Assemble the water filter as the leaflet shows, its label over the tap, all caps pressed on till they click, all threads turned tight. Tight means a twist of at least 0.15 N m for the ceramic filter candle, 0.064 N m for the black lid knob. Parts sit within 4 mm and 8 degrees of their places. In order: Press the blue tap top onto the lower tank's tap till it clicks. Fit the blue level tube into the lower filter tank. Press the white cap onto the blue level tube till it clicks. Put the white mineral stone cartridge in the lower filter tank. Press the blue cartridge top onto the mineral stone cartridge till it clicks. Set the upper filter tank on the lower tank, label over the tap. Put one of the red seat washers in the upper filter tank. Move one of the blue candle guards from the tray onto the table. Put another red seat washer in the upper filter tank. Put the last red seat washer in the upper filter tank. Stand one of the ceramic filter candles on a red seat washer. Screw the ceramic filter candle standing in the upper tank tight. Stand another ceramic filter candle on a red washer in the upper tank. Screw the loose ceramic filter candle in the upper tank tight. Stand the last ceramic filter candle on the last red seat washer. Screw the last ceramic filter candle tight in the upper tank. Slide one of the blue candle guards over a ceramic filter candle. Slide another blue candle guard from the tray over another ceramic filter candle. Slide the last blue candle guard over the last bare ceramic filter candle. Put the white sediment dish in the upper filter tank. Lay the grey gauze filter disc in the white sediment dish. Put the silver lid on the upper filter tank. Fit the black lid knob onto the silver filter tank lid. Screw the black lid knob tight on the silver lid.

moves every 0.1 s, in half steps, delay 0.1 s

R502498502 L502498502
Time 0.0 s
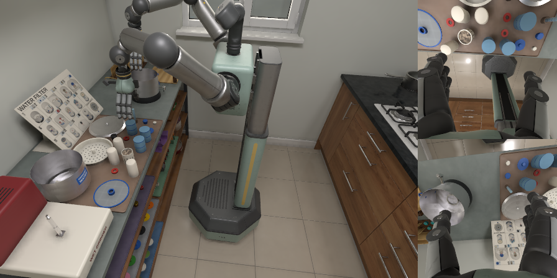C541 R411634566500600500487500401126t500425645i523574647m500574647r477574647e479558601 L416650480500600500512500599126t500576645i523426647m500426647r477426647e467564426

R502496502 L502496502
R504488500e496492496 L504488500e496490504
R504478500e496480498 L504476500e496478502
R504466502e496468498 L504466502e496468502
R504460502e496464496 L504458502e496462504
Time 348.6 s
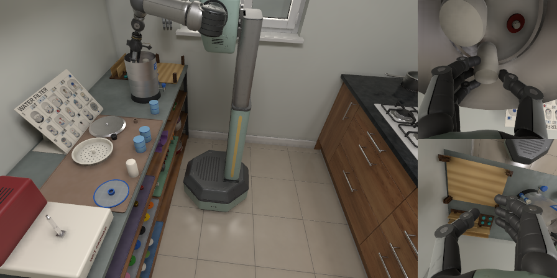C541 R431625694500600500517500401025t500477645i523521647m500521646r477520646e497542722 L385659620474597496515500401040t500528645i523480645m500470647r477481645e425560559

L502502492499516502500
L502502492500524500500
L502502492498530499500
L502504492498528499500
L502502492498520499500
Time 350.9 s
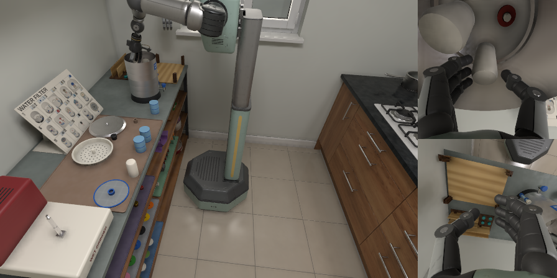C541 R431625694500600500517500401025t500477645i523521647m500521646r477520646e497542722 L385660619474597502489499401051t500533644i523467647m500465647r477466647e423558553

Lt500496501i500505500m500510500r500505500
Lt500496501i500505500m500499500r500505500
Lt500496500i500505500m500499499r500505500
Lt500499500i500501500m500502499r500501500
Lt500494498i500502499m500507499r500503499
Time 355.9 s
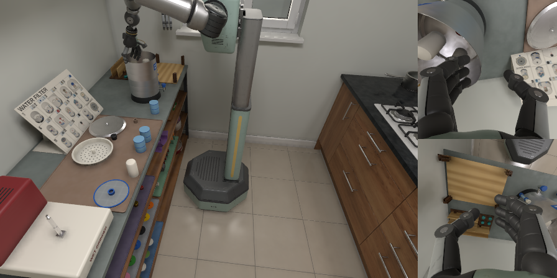C541 R431625693500600500517500401025t500477645i523521647m500521646r477520646e497542722 L389642590477597511455500410060t500538645i523463646m500461647r477463647e423540516

L526512378499534498500e534506379
L525514374499534498500e544510380
L525514374499534498500e551526378
L525514374499534498500e559542380
L523516373498536499500e571552383
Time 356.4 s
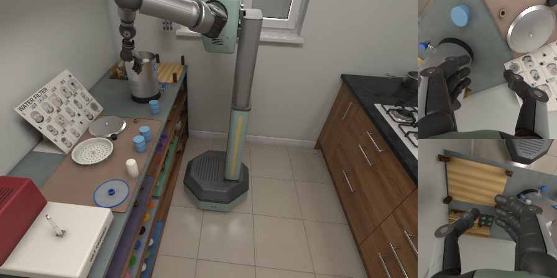C541 R431625694500600500517500401025t500477645i523521647m500521646r477520646e497542722 L396646556483597517428500430058t500538645i523463646m500463647r477463647e434542481

L525516374498536499500e577556396
L525514374499536498500e581554410
L525514374499536498500
L524514378498534499500e579542440
L524514378498534499500
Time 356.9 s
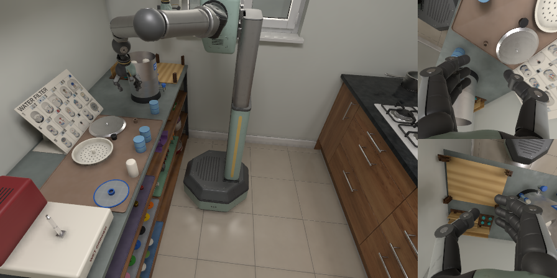C541 R431625693500600500517500401025t500477645i523521647m500521646r477520646e497542722 L402650521490597521409500458058t500538645i523463646m500463647r477463647e457557453

L524514378498534499500
L524514378498536499500
L524514378498536499500
L524512380498534499500
L524512378498536501500
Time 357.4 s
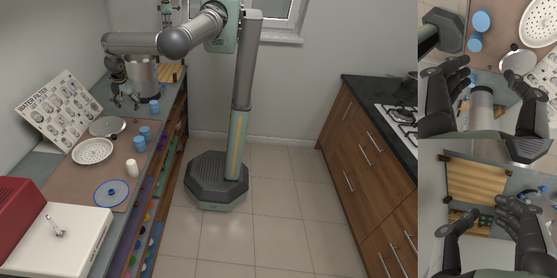C541 R431625693500600500517500401025t500477645i523521647m500521646r477520646e497542722 L409655487497597523401500490058t500538645i523463646m500463647r477463647e476566443

L524514378498536501500
L524514378498536499500
L522520385496534499500
L518528397496530501500
L515550421498524501500
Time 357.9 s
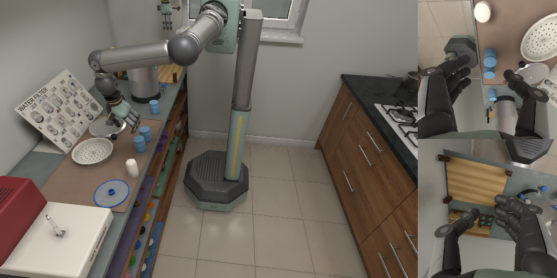C541 R431625693500600500517500401025t500477645i523521647m500521646r477520646e497542722 L415659453505598521403500523058t500538645i523463646m500463647r477463647e482569441

L509576448498516501500
L504590472498508501500
L503594490
L502576501
L501550502
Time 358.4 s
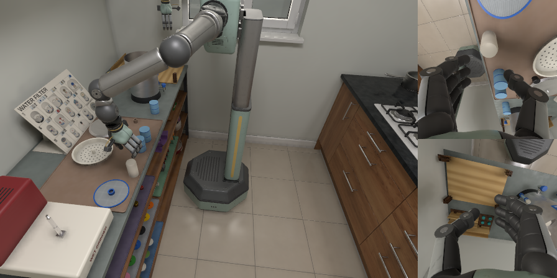C541 R431625693500600501517501401025t500477645i523521647m500521646r477520646e497542722 L417680439507598520406500535058t500538645i523463646m500463647r477463647e474572443

L501526502
hold
hold
hold
hold
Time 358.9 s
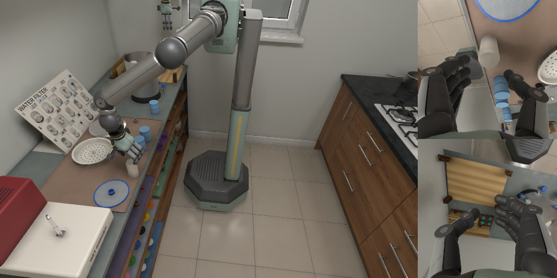C541 R431625693500600501517501401025t500477645i523521647m500521646r477520646e497542722 L417688439507598520406499535058t500538645i523463646m500463647r477463647e472574444

hold
L501498502
L501498504
hold
hold
L502500501
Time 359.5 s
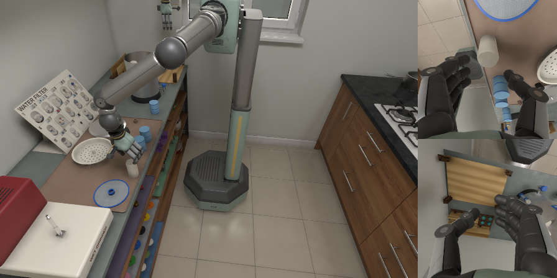C541 R431625693500600501517501401025t500477645i523521647m500521646r477520646e497542722 L417688440507598519406499535058t500538645i523463646m500463647r477463647e472574444

L501516498e486512506
L499534496499502498500e476522516
L502544494e472526517
L499540496e477524514
L501528498e486518511
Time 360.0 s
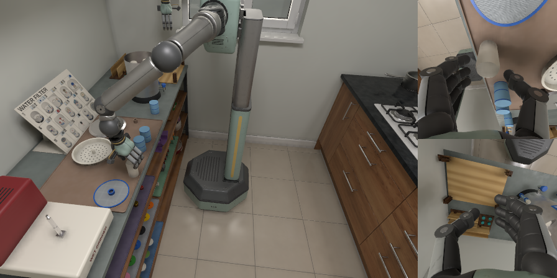C541 R431625693500600500517500401025t500477645i523521647m500521646r477520646e497542722 L416696439508598519407501536058t500538645i523463646m500463647r477463647e467577446

L504514501
L504504501
hold
L502498501
Lt500498500i500502500m500502500r500502500
Lt500495500i500505500m500505500r500505500
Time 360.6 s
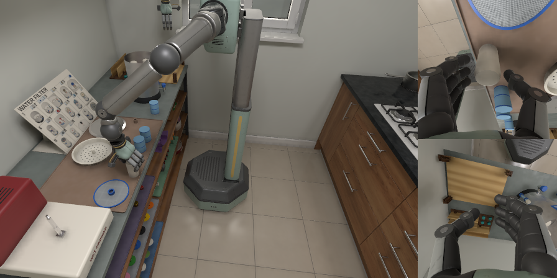C541 R431625693500600500517500401025t500477645i523521647m500521646r477520646e497542722 L416699438508598519407501536058t500538645i523463646m500463647r477463647e466580448

Lt500491500i500508500m500509500r500509500
Lt500489500i500511500m500511500r500511500
Lt500496499i500502500m500502499r500502499
Lt500486496i500506499m500506498r500506498
Lt500475491i500511497m500513496r500511497
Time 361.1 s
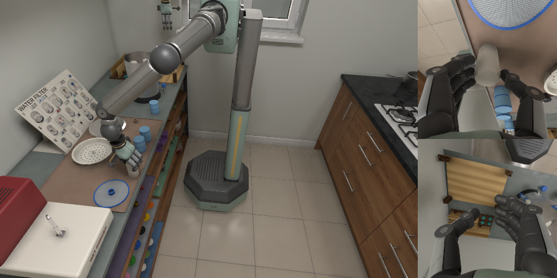C541 R431625693500600501517501401025t500477645i523521647m500521646r477520646e497542722 L416699438508598519407501536043t500531645i523472647m500470647r477472647e466580448

Lt500468487i500516496m500519495r500516496
Lt500473489m500522495
Lt500472488i500512497m500528492r500515496
Li500511497
Lt500474489i500510497r500513496
Lt500475490m500526493r500512497
L502496501t500476491i500508498r500511497
L501484502t500477492m500525494
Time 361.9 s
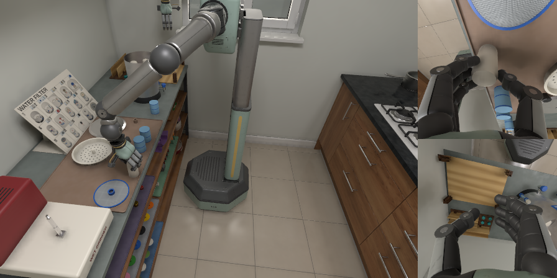C541 R431625693500600501517500401025t500477645i523521647m500521646r477520646e497542722 L416699438508598519407501536039t500525643i523479645m500468647r477478645e466580448

L501466502i500507498m500524494
L498436501t500478492r500510497
L491408503t500478492i500506498m500523494r500509497
L469384507t500479492m500522494
L452372508t500479493i500505499
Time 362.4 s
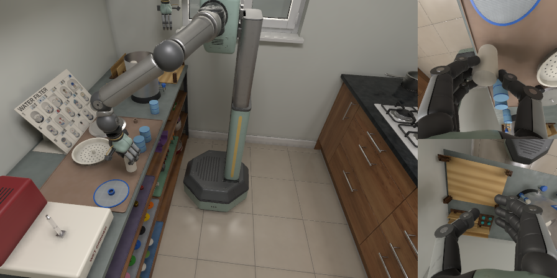C541 R431625693500600501517501401025t500477645i523521647m500521646r477520646e497542722 L415686438508598519407500536040t500526644i523479645m500468647r477478645e470575445

L453368511t500480493r500508498
L467374511501502498500e479460508
L485398516501504498500e487450509
L496418522500506500500e491448508
L501430525500508500500t500481494m500521495e493448508
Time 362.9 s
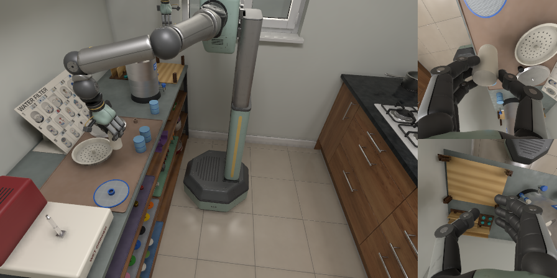C541 R431625693500600501517501401025t500477645i523521647m500521646r477520646e497542722 L405654441508598519407500537040t500526644i523479645m500468647r477478645e468564446

L499436544500516500500e492442512
L496440568500524500500e489444516
L491450591501532498500t500481494i500504499r500507498e482454520
L489464612501538498500t500482494m500520495e470464524
L490478624500542500500e462470528
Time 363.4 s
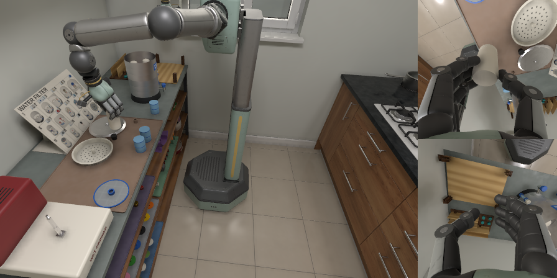C541 R431624693500600501517501401025t500477645i523521647m500521646r477520646e497542722 L403638456511598517416500554040t500526644i523479645m500469647r477478645e467551448

L491486629500544500500e454470536
L492486631502546501500e444468546
L489486633502546501500e440466555
L490486631502546501500
L490488631502546499500t500483495i500503499r500505499
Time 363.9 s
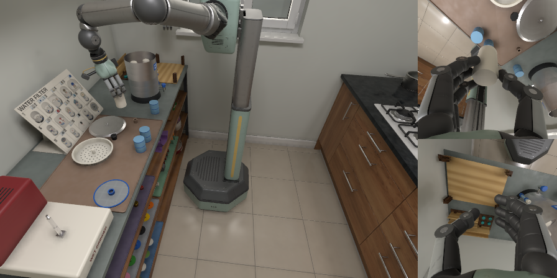C541 R431625693500600501517501401025t500477645i523521647m500521646r477520646e497542722 L400634491517598510445501584040t500526644i523479645m500469647r477479645e455542459

L488488630500544500500
L487488632500544500500
L489488633502546501500t500484495m500519495e438474601
L491488629502546501500e447476605
L491486627502544501500e451482613
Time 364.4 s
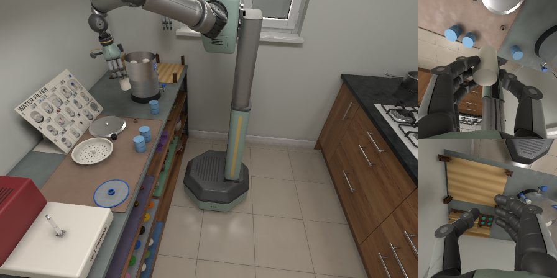C541 R431625693500600501517501401025t500477645i523521647m500521646r477520646e497542722 L397631527521598502486501599040t500526644i523479645m500469647r477479645e437535482

L491486627502544501500e458486619
L491486627502544501500t500485496i500502499m500518496r500504499e466488628
L491488627500544500500
L493488627500544500500
L499488627502546501500
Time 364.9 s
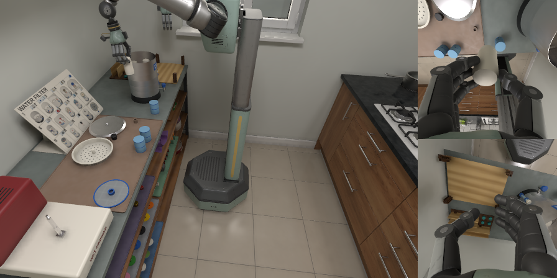C541 R431625694500600500517500401025t500477645i523521647m500521646r477520646e497542722 L394628563520598493529501596040t500526645i523479645m500469647r477479645e427530515

L515488624502546501500
L532488622502546501500
L536494611502542501500t500486496r500503499
L533508600502538501500
L521538575502528501500t500487496m500517496
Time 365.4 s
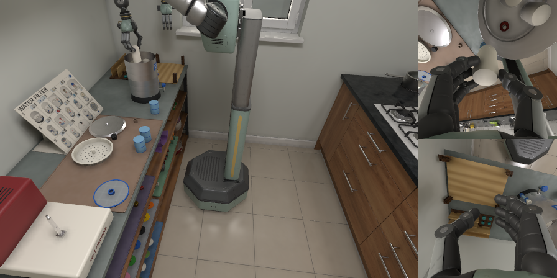C541 R431625694500600500517500401025t500477645i523521647m500521646r477520646e497542722 L398626598516598485567501574040t500526645i523479645m500469647r477479645e431530550

L508568548500518500500
L499590523500510500500
L499594504
L502572494
L504544493
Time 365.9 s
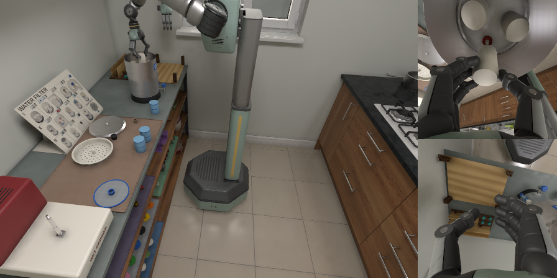C541 R431625694500600500517500401025t500477645i523521647m500521646r477520646e496542722 L400645611514598483578500562040t500526645i523479645m500469647r477479645e432543565

L505518497501500502500
L505504497
hold
hold
hold
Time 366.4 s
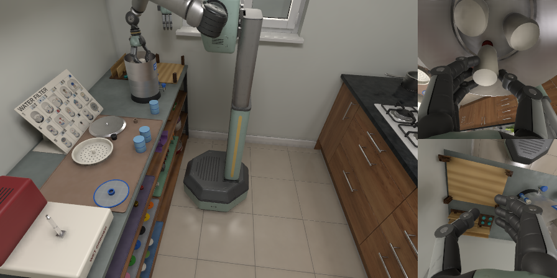C541 R431625694500600500517500401025t500477645i523521647m500521646r477520646e497542722 L401652611513598483578501563040t500526645i523479645m500469647r477479645e431547564

hold
L504498495
L504498493
L504496493
hold
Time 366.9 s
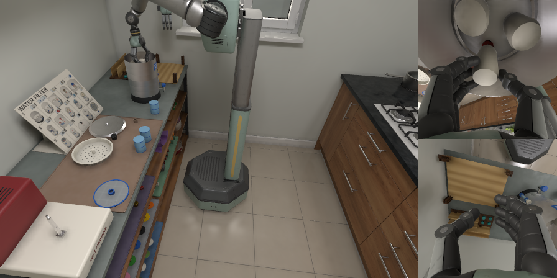C541 R431625694500600500517500401025t500477645i523521647m500521646r477520646e497542722 L401652610513598483578501563040t500526645i523479645m500469647r477479645e430547564

hold
hold
L503506497501500502500
L504514499503500505500
L506520500502500507500e492520493
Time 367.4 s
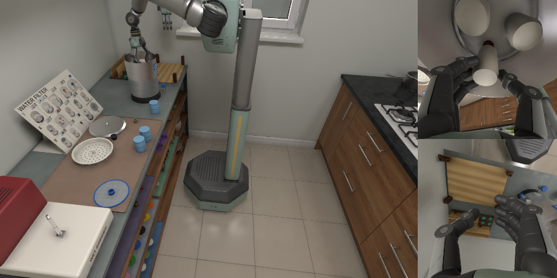C541 R431625694500600500517500401025t500477645i523521647m500521646r477520646e497542722 L401653610512598484578501563040t500526645i523479645m500469647r477479645e430547563

L506522500502500507500e490528493
L505520497503500505500
L503516497
L503510497
L503504497
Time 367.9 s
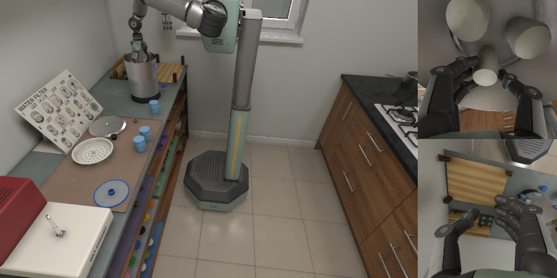C541 R431625694500600500517500401025t500477645i523521647m500521646r477520646e497542722 L401659610508599486578503563040t500526645i523479645m500469647r477479645e428551561

Lm500518496r500504498
L502502499
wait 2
Lt500493498i500501499m500509498r500502499
Lt500499500i500500501m500500501r500500501
Lt500501500i500499500m500499500r500499500
hold
L503502497t500501500i500499500m500500499r500499500
Lt500501500i500498500m500499500r500498500
Lt500506500i500493500m500495500r500494500
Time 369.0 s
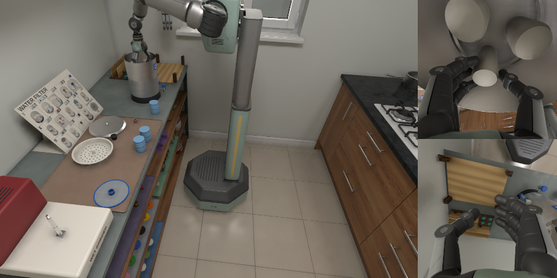C541 R431625694500600500517500401025t500477645i523521647m500521646r477520646e497542722 L401659610507599486578503563044t500528645i523478645m500467647r477478645e428551561

Lt500507500i500489501m500495500r500490501
Li500490501m500497500r500489501
Lt500503500i500494501m500500499r500494501
L503488497i500498501m500502500r500498501
L502472499m500503500
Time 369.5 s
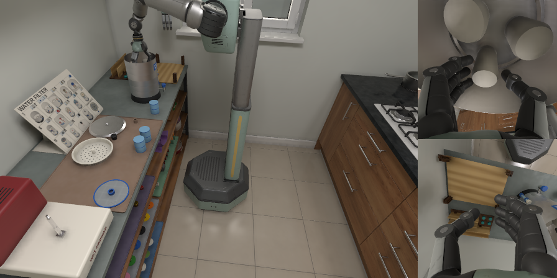C541 R431625694500600500517500401025t500477645i523521647m500521646r477520646e497542722 L401660611508599486578503563054t500534645i523468646m500463647r477467646e427552561

L502454499500494500500m500503500
L503440497500484500500m500503500
L502448494501458502500t500497500i500503500m500503500r500503500
L502474494501422502500t500493500i500507500m500506500r500507500
L502496494501402502500t500490500i500510500m500508500r500510500
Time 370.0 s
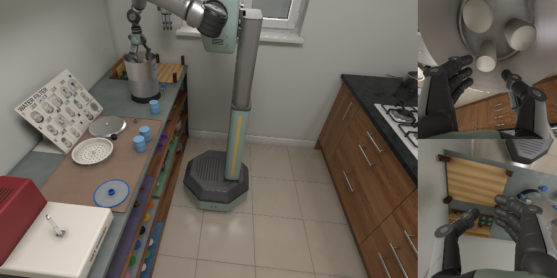C541 R431625694500600500517500401025t500477645i523521647m500521646r477520646e497542722 L401648611509599487566504575050t500534645i523468647m500467647r477467647e428545558

L500500494501394502500t500488500i500511500m500510500r500512500e480524463
L500498494501394504500t500488500i500512500m500511500r500512500e485510460
L504498495501394504500t500488500i500512500m500512500r500512500e487508461
L506498495501392504500t500493500i500505500m500512500r500506500
L505498497499392504500t500495500i500505500m500505500r500506500e487520461
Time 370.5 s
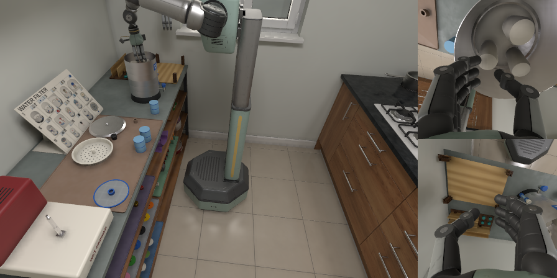C541 R431625694500600500517500401025t500477645i523521647m500521646r477520646e497542722 L401647610513599500475503597022t500520645i523483647m500480647r477483647e423550546

L504498495499394504500t500496500i500503500m500505500e492510472
L501498496499394504500t500493497i500505498m500503498r500505498
L501500496497392503500t500499500i500502500m500502500r500501500e496510486
L503500497497396503500t500496499i500503499m500503499r500503499e499504496
L503496497497392503500t500491496i500505498m500505498r500505498e501496502
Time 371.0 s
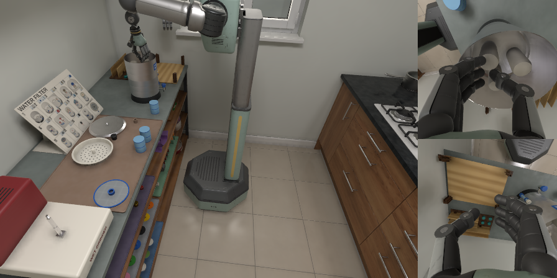C541 R431625694500600500517500401025t500477645i523521647m500521646r477520646e497542722 L401648610505600508404503530007t500512644i523489646m500488646r477490646e420553537

L505496497498394501500t500501500i500500501m500499500r500499500e501498504
L502496499498394499500t500503502i500498501m500499501e504492516
L503500497496394499500t500505503e506486521
L503498497496394499500e506490523
L501498498498394499500e505494525
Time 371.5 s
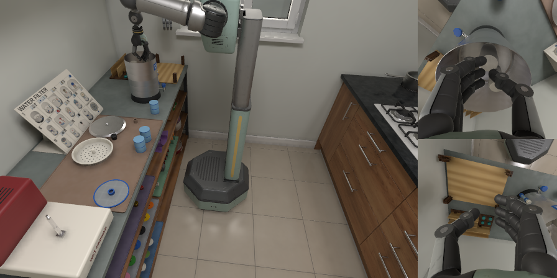C541 R431625694500600500517500401025t500477645i523521647m500521646r477520646e497542722 L401647610498600505425501434006t500512644i523489647m500488646r477489646e421551538

L501498498498394499500e506490521
L501498496499394498500e506490521
L503498497501394498500e505496518
L503496497501394498500e504498514
L501496496501392498500
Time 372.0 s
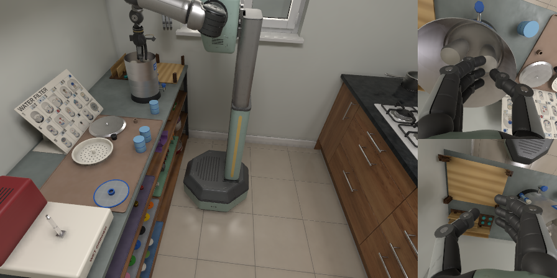C541 R431625694500600500517500401025t500477645i523521647m500521646r477520646e497542722 L401647610497600500516500401007t500513645i523488647m500488647r477489646e422549543

L501498496501392498500
L501506496501408498500
L501516496502438501500
L503524497502466501500
L503526497500486500500
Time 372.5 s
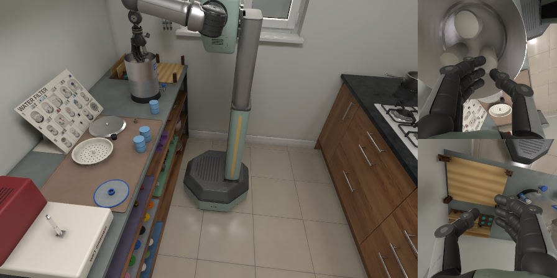C541 R431625694500600500517500401025t500477645i523521647m500521646r477520646e497542722 L401649610500600499586500449007t500513645i523488647m500488647r477489646e421555542

L503524497
L503518497
L505516497500516500500
L505516497501544498500m500499501e503494511
L503516497501576498500
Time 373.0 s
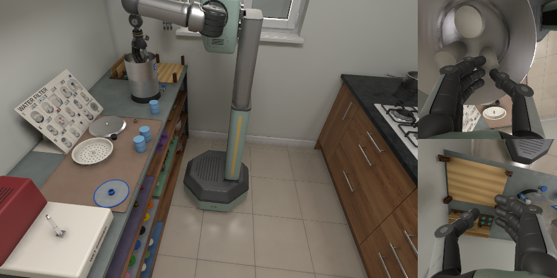C541 R431625694500600500517500401025t500477645i523521647m500521646r477520646e497542722 L401652610500600500587500451007t500513645i523488647m500489646r477489646e420558542

L505516497501600498500m500499502
L505516497499614498500t500501500e507482517
L505516497499618498500e511474520
L505516497501618498500e509478517
L506516495501618498500e509480517
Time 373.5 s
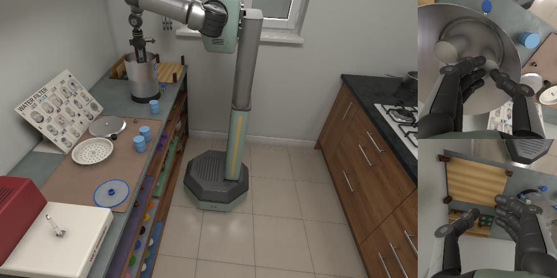C541 R431625694500600500517500401025t500477645i523521647m500521646r477520646e496542722 L401652610500600500515500401007t500514645i523488647m500490645r477489646e422550545

L504516495500618500500i500501500m500497502e513476521
L504514495498618499500t500495499i500503499m500500501r500502500e514476523
L504514495499618498500t500491497i500505498m500502500r500504499e514478523
L502514494499618498500t500488495i500506498m500504499r500505498e516476524
L504514495501618498500i500504498m500504499e517478526
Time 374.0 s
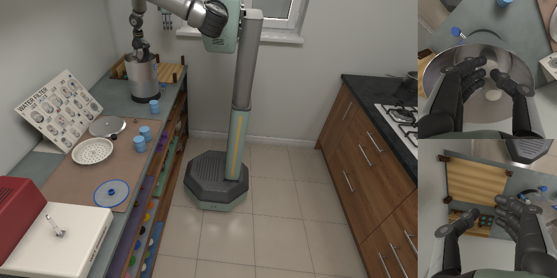C541 R431625694500600500517500401025t500477645i523521647m500521646r477520646e496542722 L401653610500600500420500440006t500514645i523491646m500490645r477490646e426541549

L504514495501614498500t500491496i500501499m500504499e509492517
L506514495499612498500t500494498i500499500m500502500r500500501e500508508
L507512496499614498500r500500501e500508508
L507512496499612498500t500494498m500502500e500506508
L508512494501614498500t500495498r500500499e498510508
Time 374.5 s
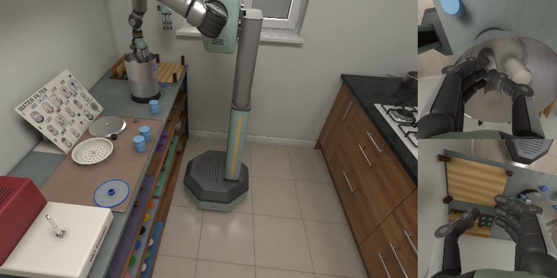C541 R431625694500600500517500401025t500477645i523521647m500521646r477520646e496542722 L400653610500600500409500542002t500510643i523493645m500491644r477493645e429537552

L508512494501612498500e495514503
L506512493499612498500t500497499m500501501r500499500e495514503
L506512493498612499500e499508510
L504512493498612499500t500496498e502506509
L504512493499614498500e498512506
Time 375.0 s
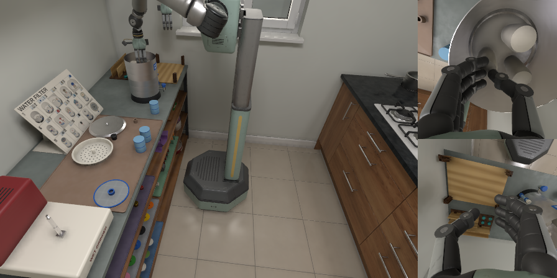C541 R431625694500600500517500401025t500477645i523521647m500521646r477520646e497542722 L401653610500600500491500600002t500510643i523493645m500491644r477493645e429537552

L502512492499614498500r500501500e495514503
L502512492498612499500t500494498m500502500e496512505
L502512492498594499500i500501500e494516500
L500512494498576499500e489526497
L500512494501546498500e490522497
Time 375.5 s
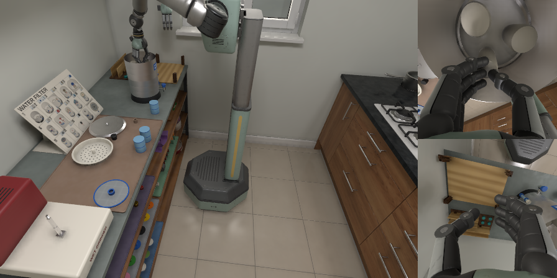C541 R431625694500600500517500401025t500477645i523521647m500521646r477520646e496542722 L401653610500600500579500561001t500510643i523493645m500491644r477493645e428538551

L500512494500516500500e496512501
Lt500496499i500499500m500501501
Lm500500501r500499500
L500510494498502499500t500497499
L500504494
